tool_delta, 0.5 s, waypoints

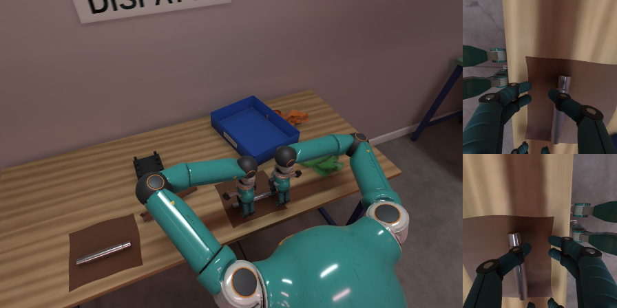R 186 916 643, 0 100 0, 39 0 -92, 27, tips 0 -22 146, 12 21 146, -12 21 147. L 54 915 592, 0 100 -1, -39 1 92, 26, tips 0 22 146, 12 -21 147, -12 -21 147. Base. Camera 977, 1 72 69, 100 -1 0

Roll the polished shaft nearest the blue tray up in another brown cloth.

R495501543t500500500i500500500m500500500 L504500544500500500501t500500500i500500500m500500500
